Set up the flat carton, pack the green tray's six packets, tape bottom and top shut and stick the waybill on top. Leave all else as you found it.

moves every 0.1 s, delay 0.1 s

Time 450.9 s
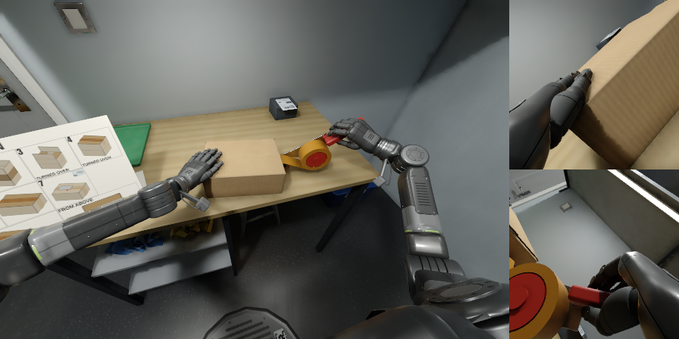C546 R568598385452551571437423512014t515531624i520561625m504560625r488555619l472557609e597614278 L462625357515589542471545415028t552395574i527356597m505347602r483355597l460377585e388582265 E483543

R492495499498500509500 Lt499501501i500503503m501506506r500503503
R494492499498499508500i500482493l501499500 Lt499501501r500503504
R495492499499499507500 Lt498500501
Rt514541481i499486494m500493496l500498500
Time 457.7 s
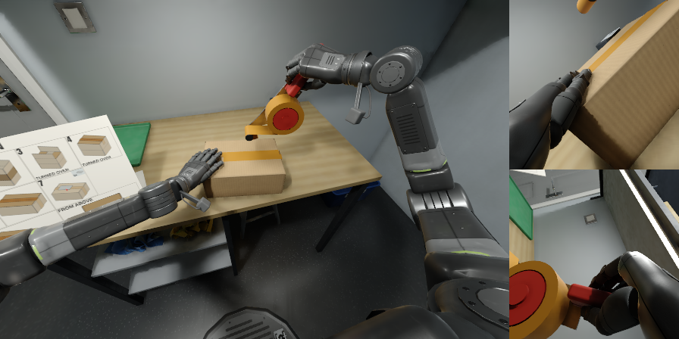C546 R533551380470562572416447510014t516531624i520562625m503558624r488555619l473556608e601588303 L463625357515589543471545416028t550394574i527357597m504347602r482355597l460377585e388582265 E483543

R526499503499500507500 Lt504502500
R506499501499500502500 Lm500507508
hold
Lt504501500
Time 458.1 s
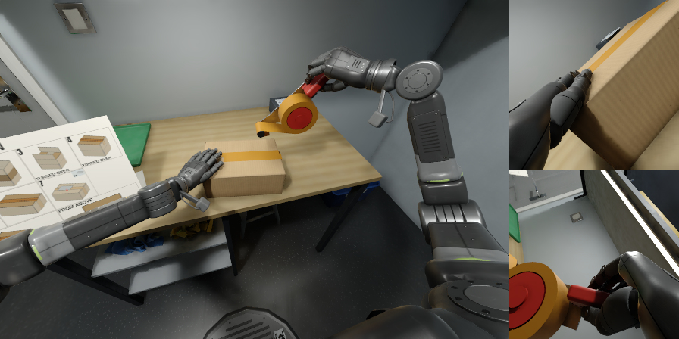C546 R540551381466561572420442511014t515531624i520562625m504558624r488555619l473556608e603590300 L462625357515589542471545416029t552395574i527357597m505347602r483355597l460377585e388582265 E483543

Lt503501500
Lt501501500
R501503502497502503500 L499504497
R502511507492507507500 L499493496t500500501
R504517510488510509500 L499483495t502501501
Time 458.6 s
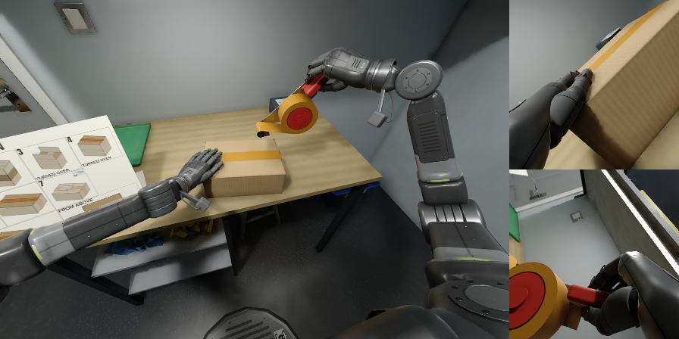C546 R540552381466561571420441513014t515531624i520562625m504558624r488555619l473556608e603590299 L462625357515589542471545415029t552395574i527357597m505347602r483355597l460377585e388582265 E483543

R505519511486512510500 L499474494498501501500t501500500m499505505
R506518510486512511500 L497471487t502500500i500498498m499504504r500498498
R506518510486512511500 L493474475i500497497m500495495r500497497e484482489
R506518510486512511500 L490480464i500497497m500494493
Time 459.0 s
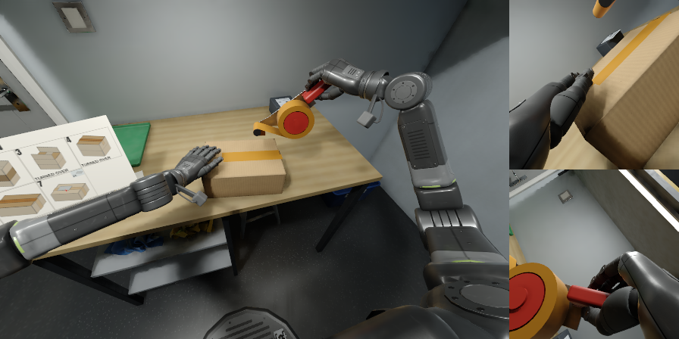C546 R543561386467570564434435538014t515531624i520561625m504558624r488555619l473556608e602594297 L462616353514591540470542415025t555396574i527359600m504354610r482357600l460377585e384574263 E483543

R506519511486512511500 L487484459i500498498m500494493
R506518512486512511500 L489488466
R506518512486512510500 L494494482
R506517512485512510500 L499498494
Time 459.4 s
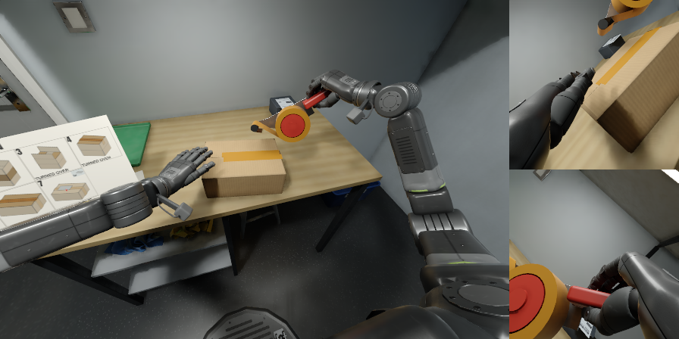C546 R545569391466577555451436560014t514531624i520561625m504558624r488555619l473556608e600597297 L458610340514591540470542415029t556396575i527357597m504347602r482355598l460377585e377572255 E483543

R507516513486512511500
R507516513486512511500
R506515512486511511500
R506514511486511511500
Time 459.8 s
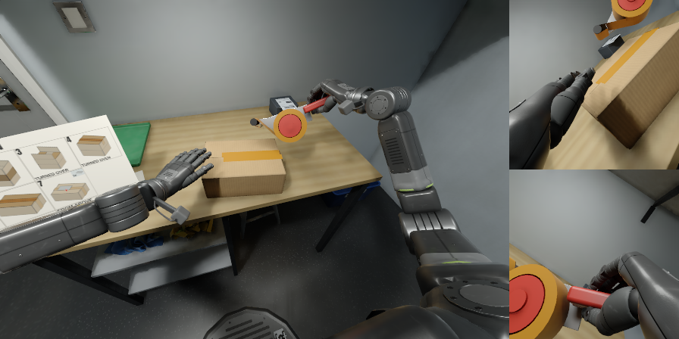C546 R548577396464582545471444578014t514531624i520561625m504558624r488555619l473556608e596599299 L458610339514591540470542414029t555396575i527356597m504347602r482355598l460377585e377572255 E483543

R506513512486512511500
R507514513486512511500 L499499499
R506515513486512511500
R507516513486512511500
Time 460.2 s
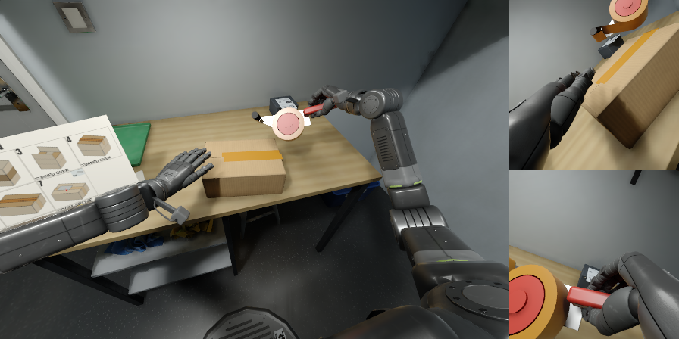C546 R551584401458584535491458590014t514531624i520561625m504558624r488555619l473556608e592599302 L458610339514591540470542414029t555396575i527356597m504347602r482355598l460377585e377572255 E483543

R507516512486512511500t504536483m501495498
R507517512486512511500
R506519512486512511500
R506521513486512511500
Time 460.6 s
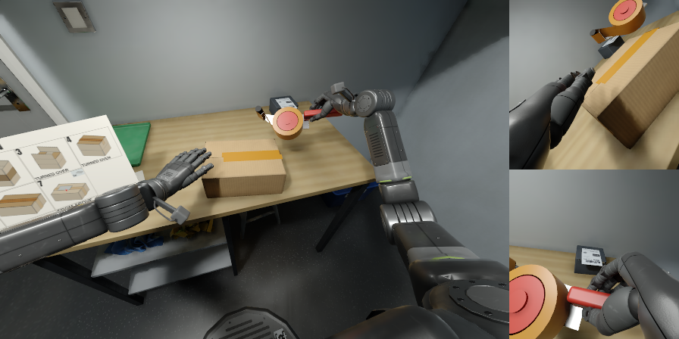C546 R553592406451583526511476596014t513531624i520561625m504558624r488555619l473556608e587599305 L458610339514591540470542414029t555396575i527356597m504347602r482355598l460377585e377572255 E483543

R507523513486512511500
R507525513486512511500
R507527512486512511500
R507528512487511510500
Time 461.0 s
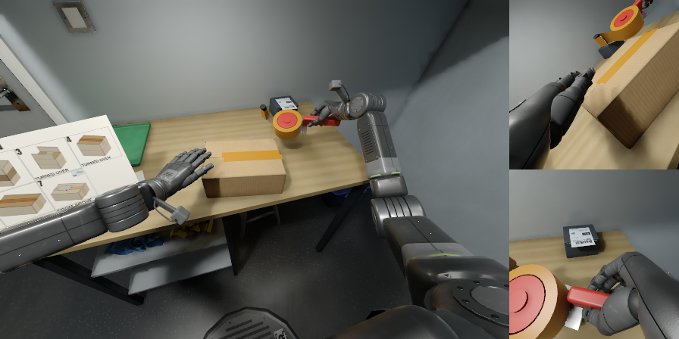C546 R556601411444580520527495596014t513531624i520561625m504558624r488555619l473556608e584598307 L458610339514591540470542414029t555396575i527356597m504347602r482355598l460377585e377572255 E483543

R506529511488510508500
R505530508490508502500
R502532504494505495500
R500532502498502491500
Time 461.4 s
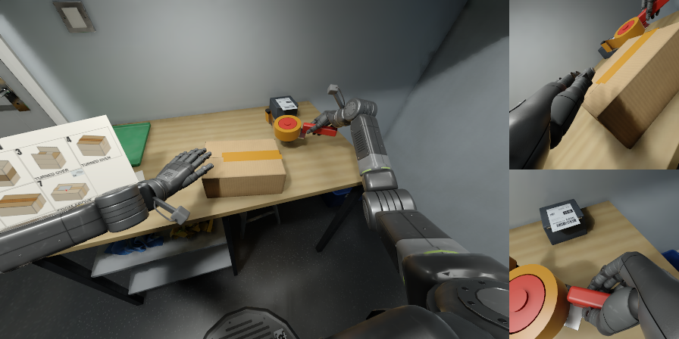C546 R558613416439578514539514591014t513531624i520561625m504559624r488555619l473556608e579596311 L458610339514591540470542414029t555396575i527356597m504347602r482355598l460377585e377572255 E483543

R499531500500500489500
R499526499500500491500
R499520498
R499516497500500498500t503519494i500488496m500496498
